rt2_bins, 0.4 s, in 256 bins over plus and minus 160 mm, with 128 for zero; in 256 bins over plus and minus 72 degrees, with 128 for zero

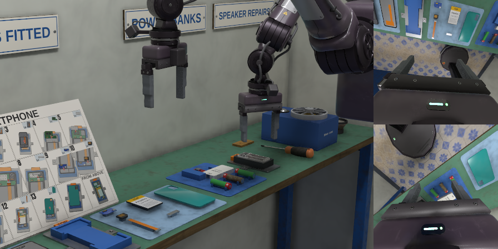R 370 21 164, -1 0 -100, 60 80 -1, 80. L 426 382 327, 0 0 -100, 0 -100 0, 110. Base. Camera -376 1479 614, 54 -80 -25, -83 -56 1

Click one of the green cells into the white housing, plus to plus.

0 187 147 78 128 128 51 74 128 128 128 128 128 128 0 128 128 128
